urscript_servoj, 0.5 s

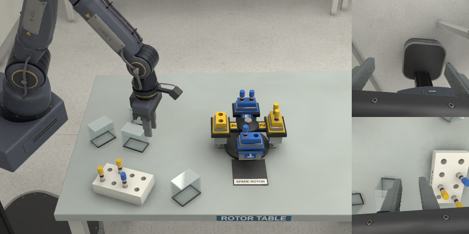R joints 60 7 -21 114 -1 40 -1, 116 -549 154, 0 0 -100, -98 -19 0, 26. L joints -20 15 -4 90 -18 82 19, 434 186 362, 0 0 -100, 0 -100 0, 110. Torso joints 563. Base. Camera -719 -1106 1015, 67 38 -64, 45 -89 -5
servoj([1.0492, 0.1232, -0.3700, 1.9829, -0.0213, 0.6969, -0.0124]) # right
rq_move(194) # right
servoj([-0.3415, 0.2578, -0.0773, 1.5621, -0.3210, 1.4272, 0.3294]) # left
rq_move(0) # left
set_torso([0.563])
set_base([0.000, 0.000, 0.0000])

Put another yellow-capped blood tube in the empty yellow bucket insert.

servoj([1.2407, 0.0960, -0.4609, 2.1963, 0.1580, 0.5209, -0.3551]) # right
set_base([0.000, 0.000, -0.0003])
